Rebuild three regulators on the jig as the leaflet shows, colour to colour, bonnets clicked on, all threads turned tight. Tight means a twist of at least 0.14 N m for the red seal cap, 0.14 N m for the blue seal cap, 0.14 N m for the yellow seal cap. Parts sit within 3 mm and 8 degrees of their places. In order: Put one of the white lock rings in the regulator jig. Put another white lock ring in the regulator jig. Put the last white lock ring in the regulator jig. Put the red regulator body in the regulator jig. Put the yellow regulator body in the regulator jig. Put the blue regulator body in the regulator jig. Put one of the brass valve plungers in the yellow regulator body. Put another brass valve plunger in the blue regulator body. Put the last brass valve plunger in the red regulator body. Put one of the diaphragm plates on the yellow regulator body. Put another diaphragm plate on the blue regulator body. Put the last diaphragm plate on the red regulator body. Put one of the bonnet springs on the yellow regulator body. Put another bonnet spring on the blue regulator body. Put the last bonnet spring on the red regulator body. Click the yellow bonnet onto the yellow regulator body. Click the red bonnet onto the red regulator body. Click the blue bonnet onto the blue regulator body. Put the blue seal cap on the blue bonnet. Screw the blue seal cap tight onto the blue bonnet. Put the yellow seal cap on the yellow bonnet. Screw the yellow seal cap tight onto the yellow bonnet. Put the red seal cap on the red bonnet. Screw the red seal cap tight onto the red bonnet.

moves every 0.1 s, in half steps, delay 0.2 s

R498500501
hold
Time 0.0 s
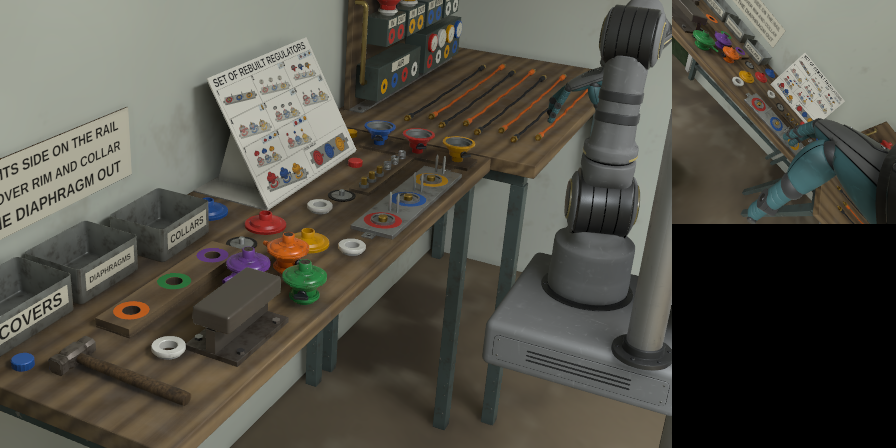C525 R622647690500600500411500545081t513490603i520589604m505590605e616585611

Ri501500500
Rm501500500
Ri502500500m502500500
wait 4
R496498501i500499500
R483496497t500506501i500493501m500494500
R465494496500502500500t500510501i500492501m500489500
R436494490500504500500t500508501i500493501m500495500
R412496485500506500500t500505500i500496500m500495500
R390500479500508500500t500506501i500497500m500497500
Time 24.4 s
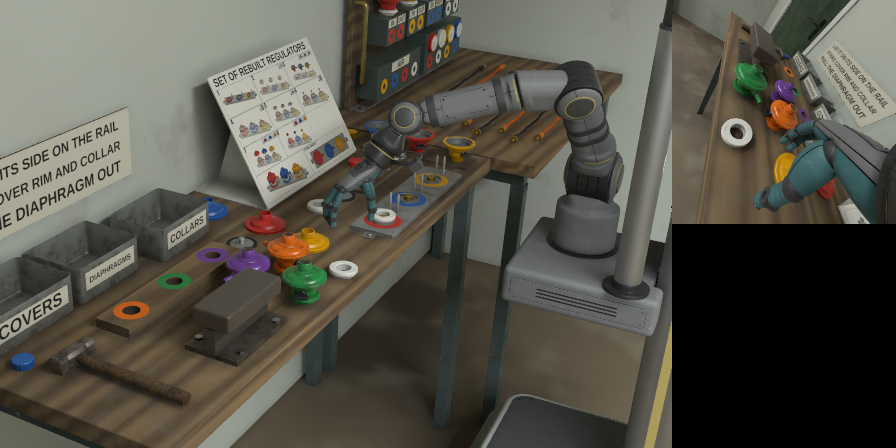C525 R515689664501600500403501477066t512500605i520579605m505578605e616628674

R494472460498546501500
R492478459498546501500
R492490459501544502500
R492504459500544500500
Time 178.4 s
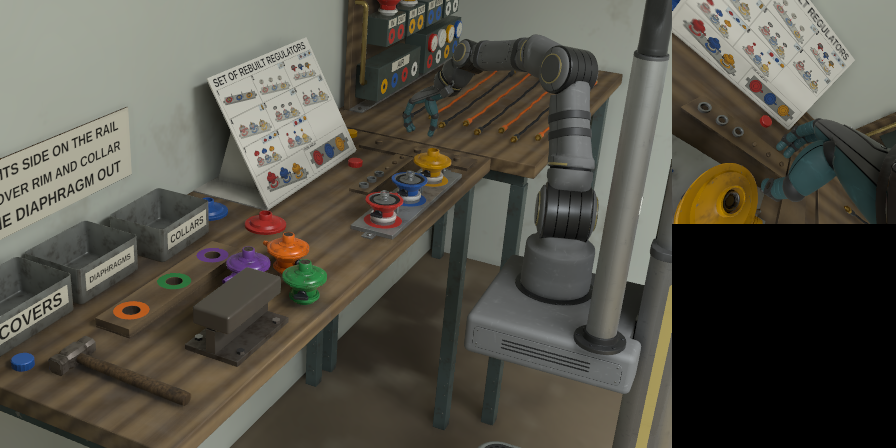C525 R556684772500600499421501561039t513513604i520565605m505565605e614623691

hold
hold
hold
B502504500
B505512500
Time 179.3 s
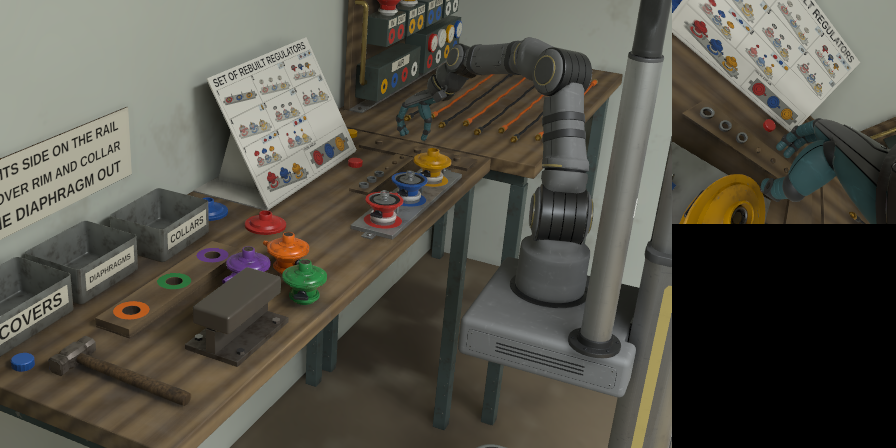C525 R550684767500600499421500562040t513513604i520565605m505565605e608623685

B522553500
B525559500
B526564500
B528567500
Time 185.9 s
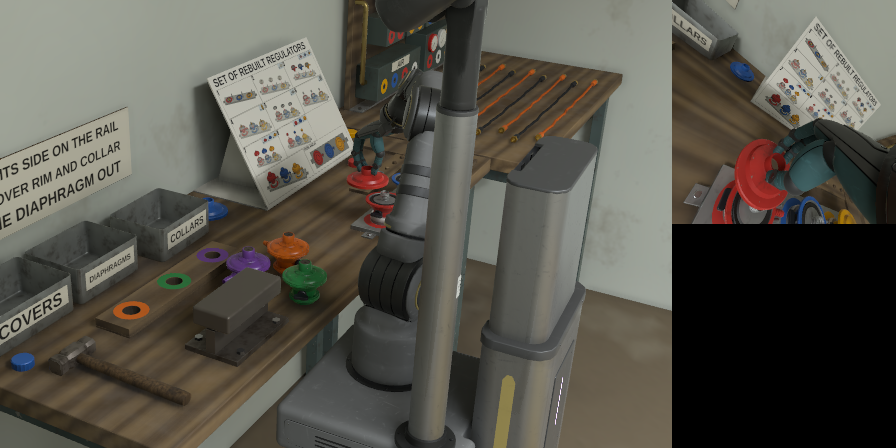C525 R528680705500600500431500573018t513524604i521554605m505554604e544620610

R512514503
R503510500
R500504500
R500502500e507502500
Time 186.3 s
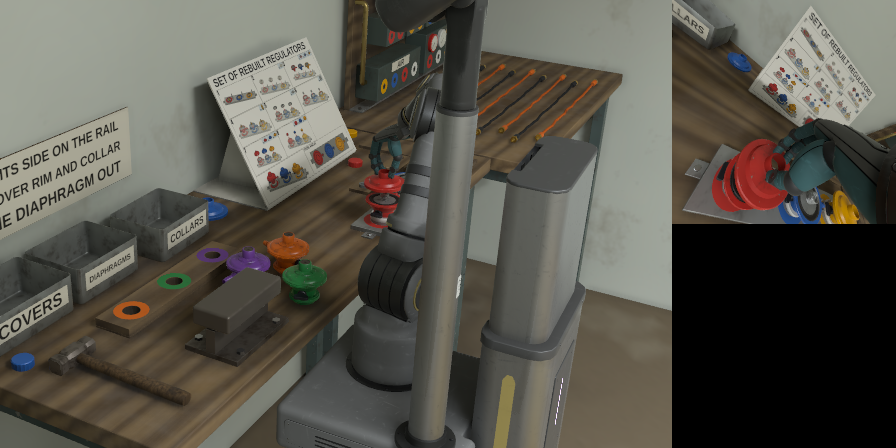C525 R533682705500600500432500573018t513524604i521554605m505554604e546621611

hold
hold
hold
R499512498
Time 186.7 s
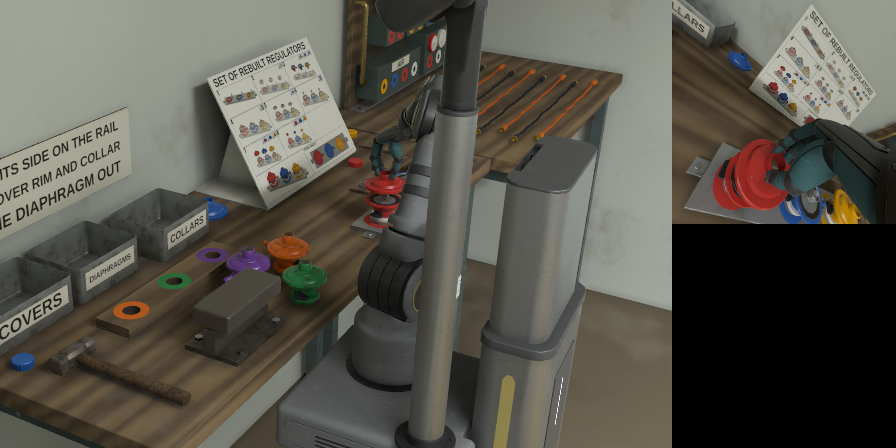C525 R533682705500600500432500574018t513524604i521554605m505554604e547621611

R498524497498500501500
R499534496
R498530497498500504500
R499526498
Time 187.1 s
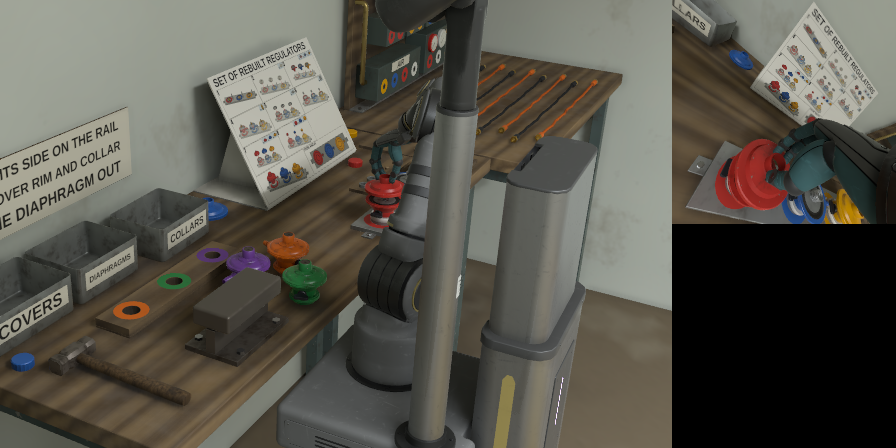C525 R533686705499600500432500574018t513524604i521554605m505554604e547622612

R498520501
R498514501
Ri497485495
R499502498
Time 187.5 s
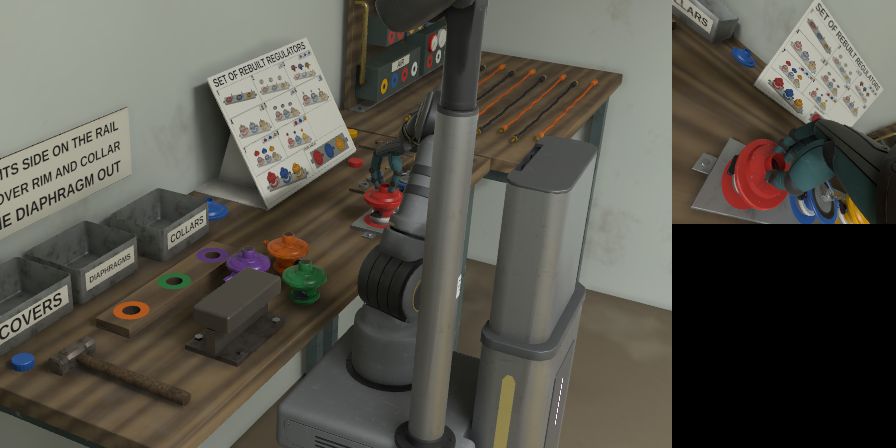C525 R533690705498600499432499573018t513524604i521554605m505554604e548623613

hold
hold
R498500501
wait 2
R497506500
R497512500
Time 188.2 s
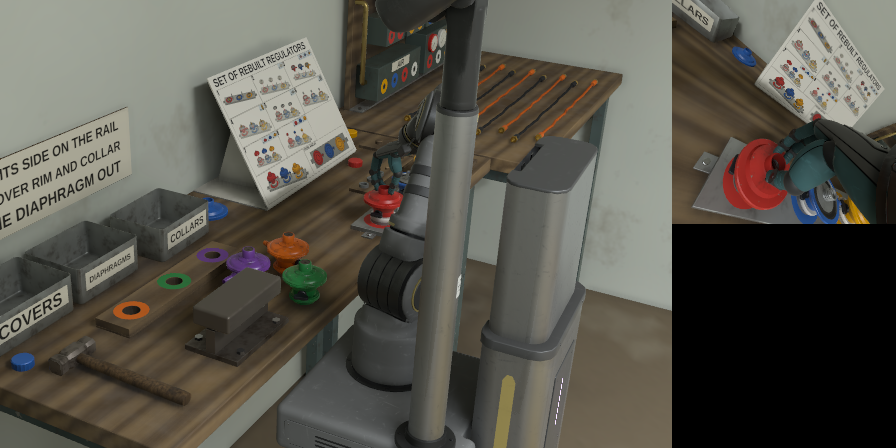C525 R533690704498600499432499573018t513524604i520555605m504554604e548623613

R497516500
R497520500
R499524498
R499524498
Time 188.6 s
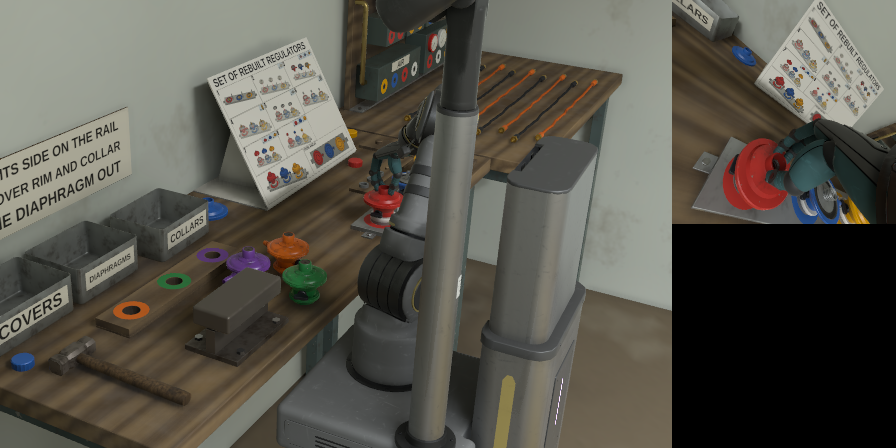C525 R533691705498600500432499574018t513523604i520554605m504554604e548623613

R499524498t502525490i498487495
hold
R499514498
R499506498
R499498498
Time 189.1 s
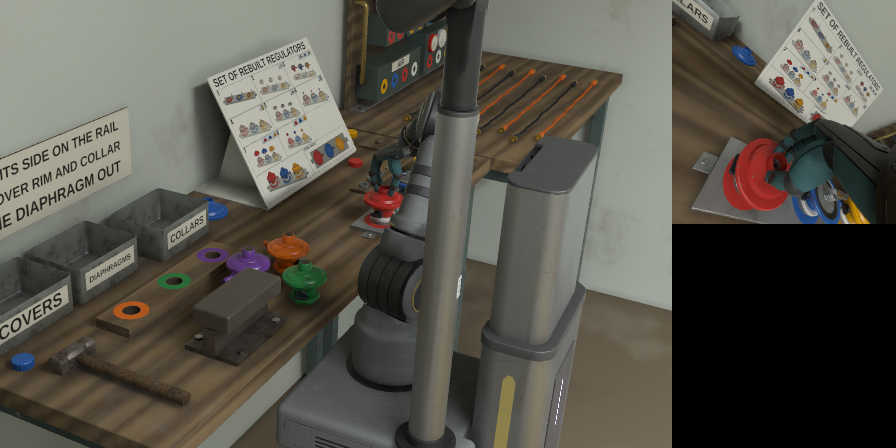C525 R533691704498600500432498574018t513523604i520554605m504554604e549623613

R499490498
R498486501
R498486501
R498490501
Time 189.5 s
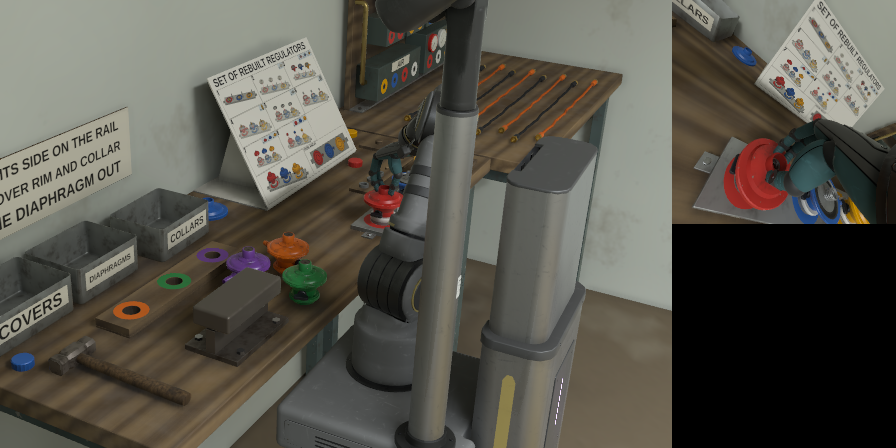C525 R533690704498600499432499574018t512523604i520554605m504554604e548622612

hold
hold
hold
R497502500
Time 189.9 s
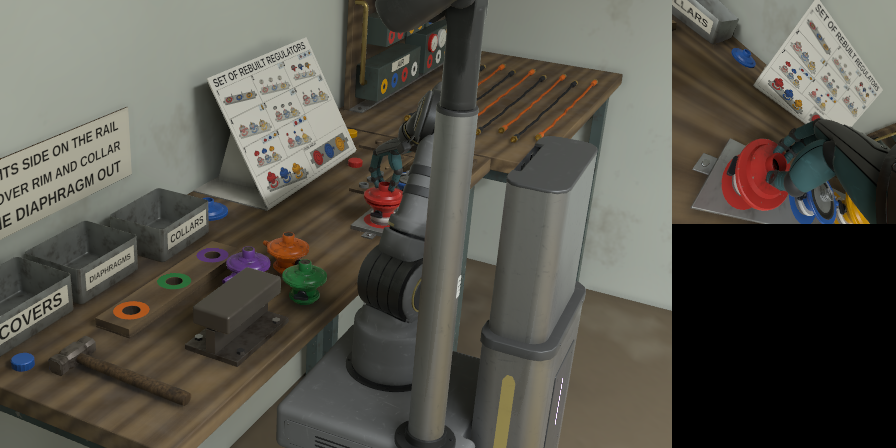C525 R533689704498600499432499573018t512523604i520554605m504554604e548622612

R497506500502500499500
R497508500
R497508500
R498506501
R498506501t504525491i498487496
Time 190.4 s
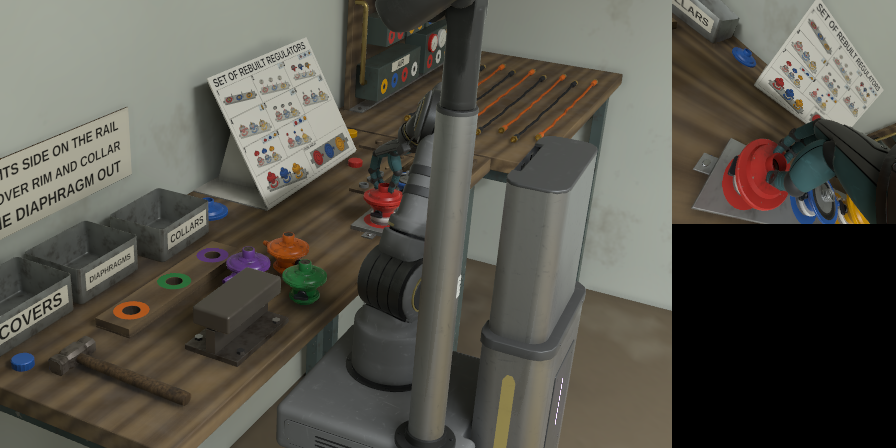C525 R533690704498600500432499573018t512523604i520554605m504554604e548622612

hold
R499502498
hold
hold
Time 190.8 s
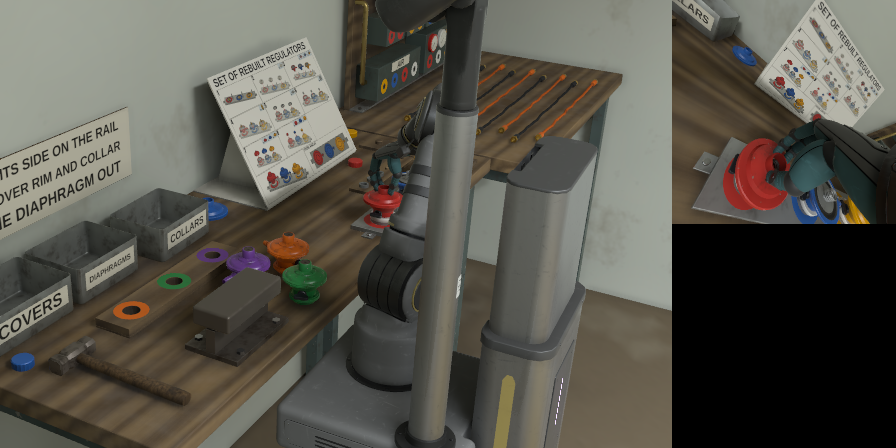C525 R533690704498600500432499574018t513524604i521554605m504554604e548622612

Rt503522492i497488496m500490496
R498500501500500500500t503517494i498490497m500493497
Ri498490497
hold
hold
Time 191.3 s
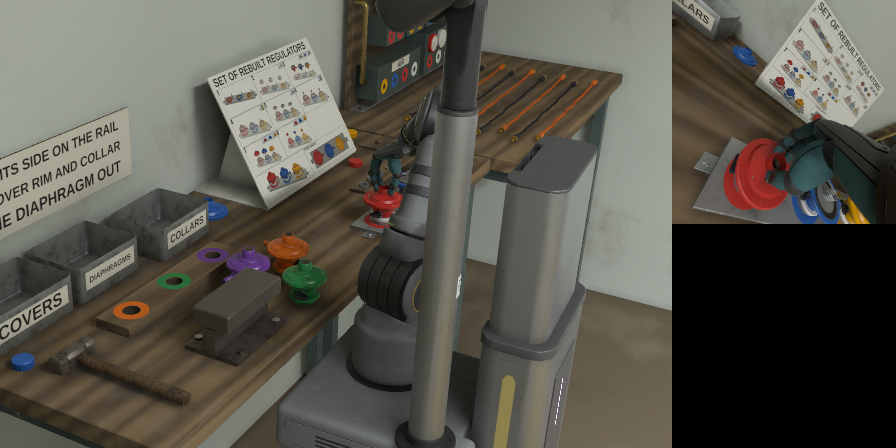C525 R533690704498600500432499573018t513523604i521554605m504554604e548622612

R497508500
R497514500
R497520500
R497526500t503521494i498489497m500492498
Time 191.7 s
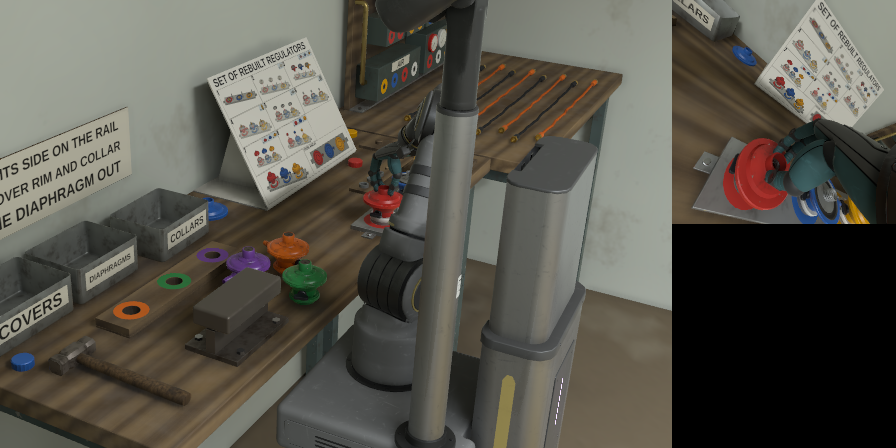C525 R533691704498600500432498574018t514523604i521554605m504554604e548622612

R500530500t503523492i498488496m500491497
R500534500t502526491i498487496m500490497
hold
R497530500
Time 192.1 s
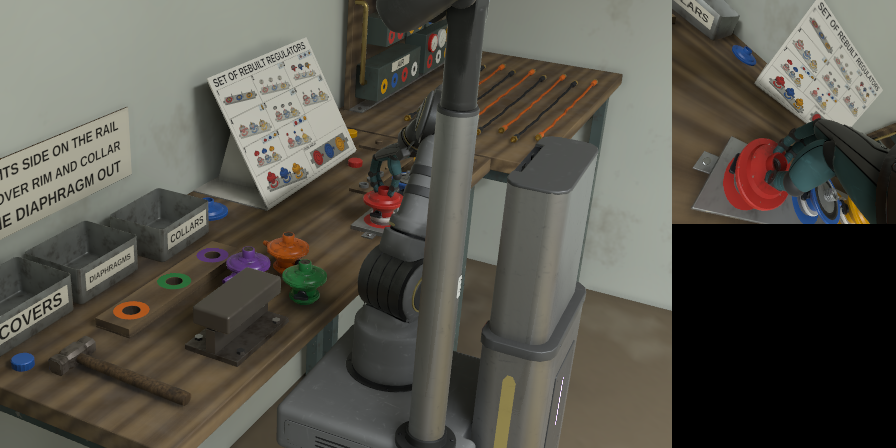C525 R533691704498600501433498574018t514523604i521554605m504553604e548622612

R497518500
R497506500
R497496500
R497488500
R497486500500500500500
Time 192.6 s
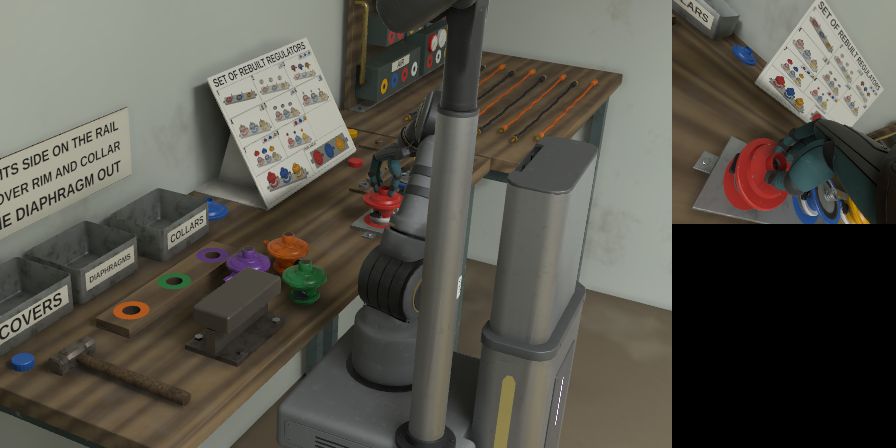C525 R533691704498600500432499574018t513523604i521554605m504554604e548622612

R500484500
R500488500
hold
R498496501
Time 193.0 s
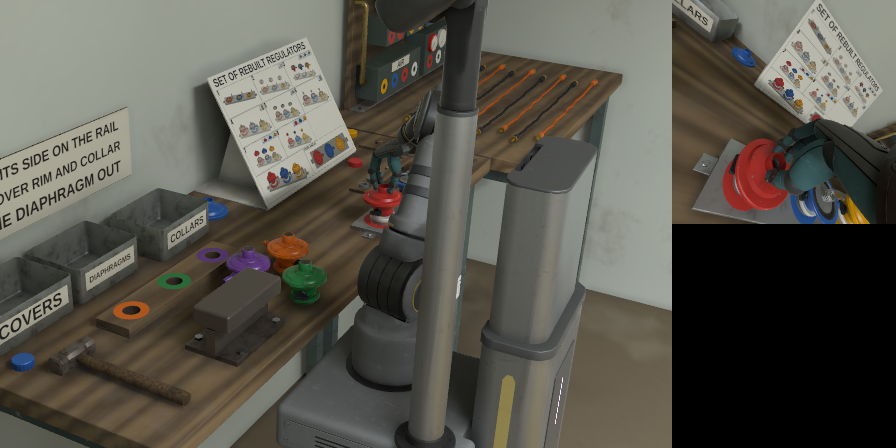C525 R533689704498600500432499574018t513524604i521555605m504554605e547622612

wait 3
R500504500i496486495m500489495
R499510498
R499512498
R497508500
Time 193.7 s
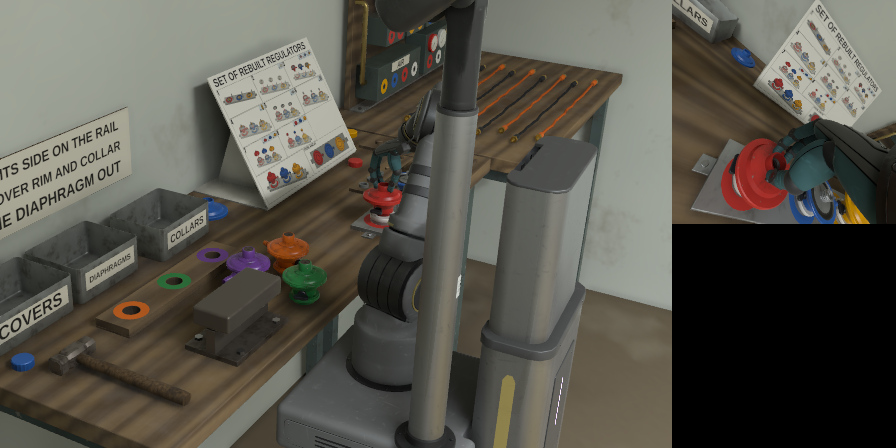C525 R533689704498600500432499574018t513524604i520555605m504554605e548622612

hold
hold
hold
Rt501513496i499492498m501494498
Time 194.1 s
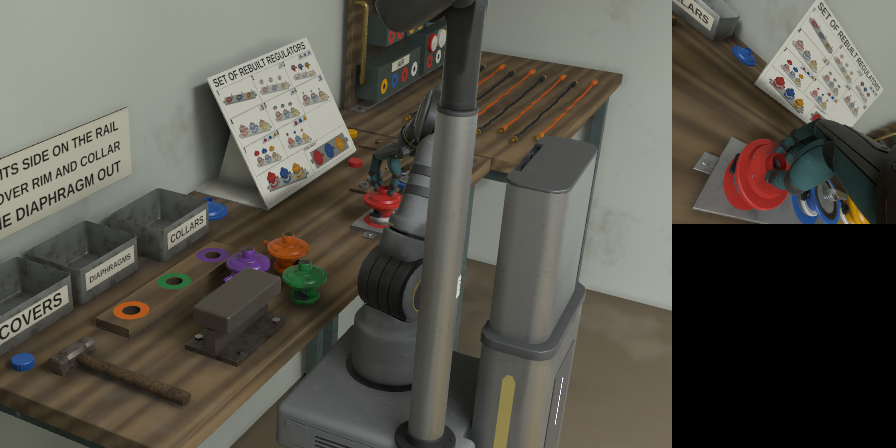C525 R533691704498600500432498574018t513524604i519555605m504554605e548622612

R498498501t500501500i500499500m500499500
Rt500499500i500501500m500501500
R498494501t500499500i500502500m499502500
R499482498500500497500t500499500i500503500m500503500
R497466500499500496500t500498500i500503500m500503500
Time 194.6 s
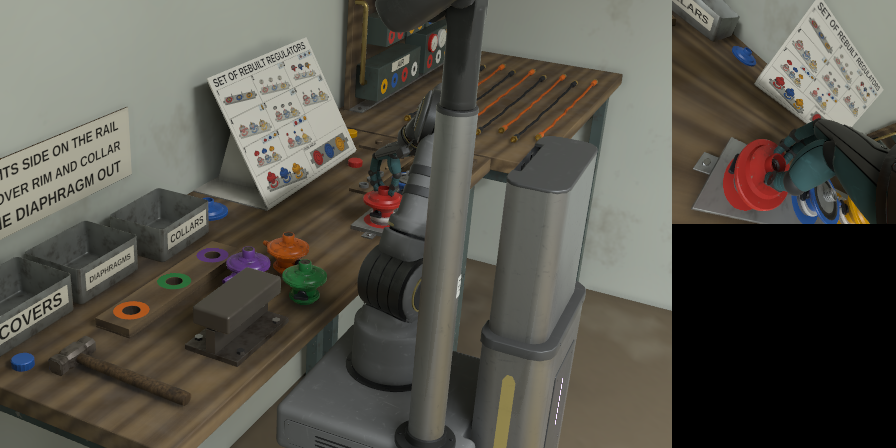C525 R533690704498600500432499574022t513521605i520556606m504555605e548622612

R490444500t500492499i500508500m500508500
R477430499t500492500m501508500
R445442492t500494500
R409464486t500498500
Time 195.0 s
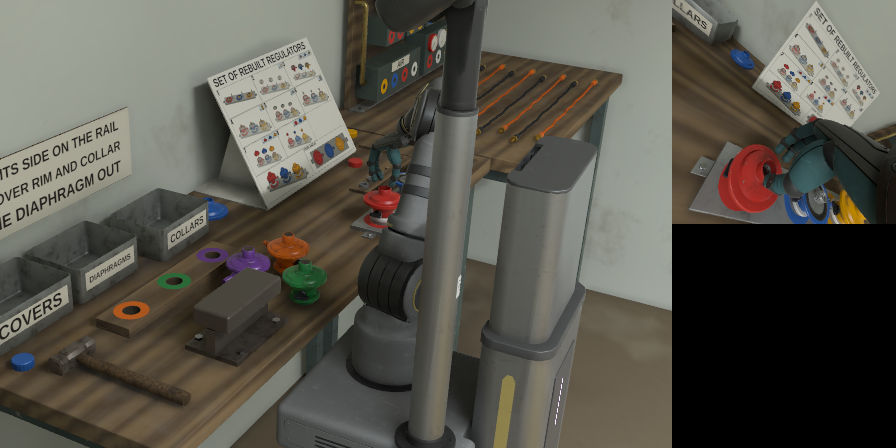C525 R532682704500600500432500574035t513515604i520563606m504562605e545621610

R384490485
R376500488m501501500
R375506494
R374508496
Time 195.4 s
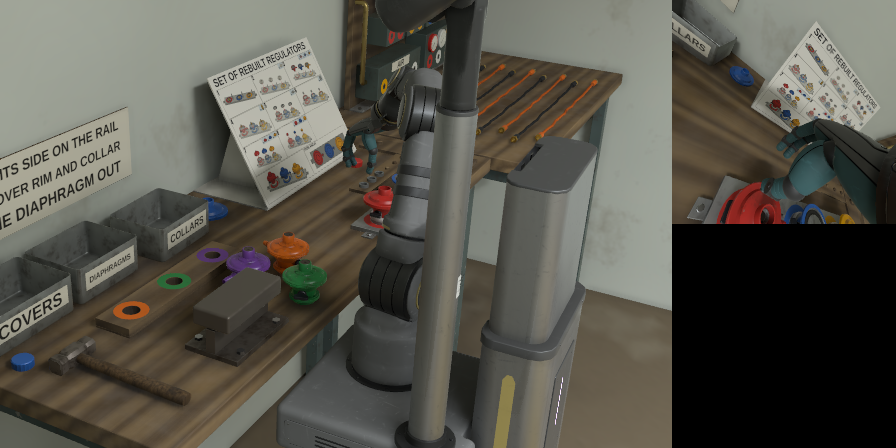C525 R514678702500600500432500574039t513513604i520565606m505565605e539618608

R374508502
R373506505
R375506511e476516539
R376508512e471522545
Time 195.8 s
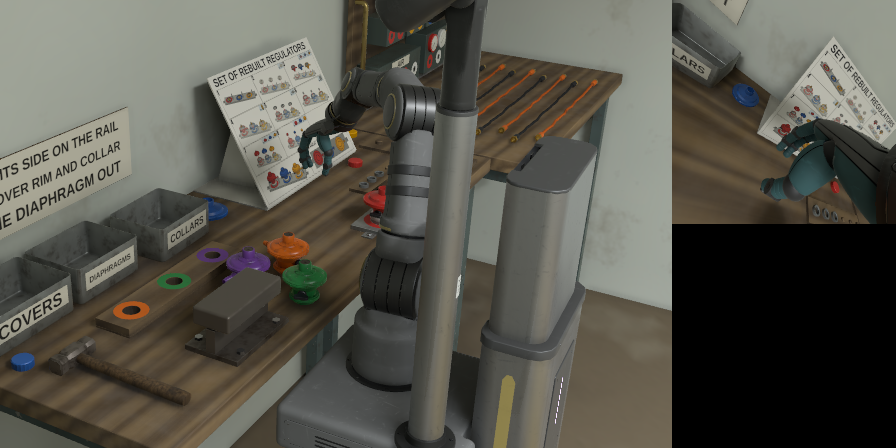C525 R489679702500600500432501574040t513513604i520565606m506566605e534619611

R377508517
R376508520
R377510524
R379514527
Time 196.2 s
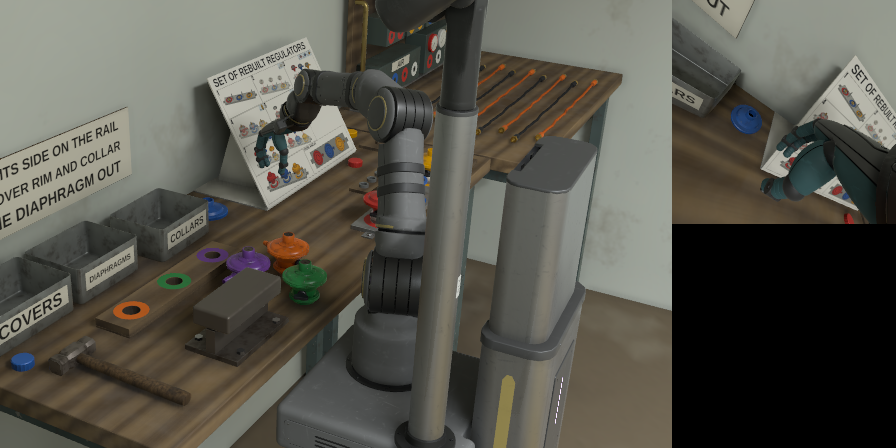C525 R467681705500600499432501574040t513513604i520565606m506566605e528624620

R384526531
R393540532
R417554528
R441558520
